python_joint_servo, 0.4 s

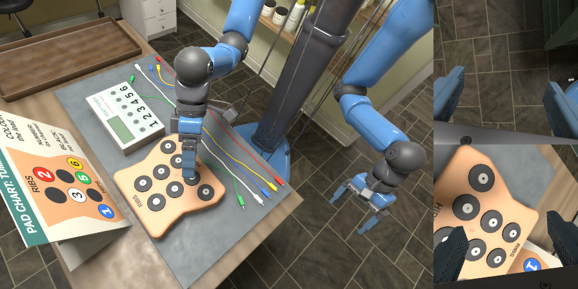R joints -17 27 95 13 -94 72, 626 0 177, 37 34 -87, 68 54 50, 94. L joints 36 -9 122 7 -93 118, 391 410 63, 35 11 -93, -41 -87 -26, 94. Torso joints 719. Base. Camera 834 178 686, -48 -26 -84, -64 76 12
right.servo_j([-0.293, 0.463, 1.662, 0.220, -1.645, 1.255])
right.gripper.move(0.094)
left.servo_j([0.632, -0.155, 2.132, 0.122, -1.617, 2.057])
left.gripper.move(0.094)
torso.move(0.719)
base.move(0.000, 0.000, 0.000)

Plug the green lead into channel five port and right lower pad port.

right.servo_j([-0.291, 0.463, 1.662, 0.215, -1.657, 0.752])
left.servo_j([0.631, -0.155, 2.132, 0.124, -1.617, 1.190])
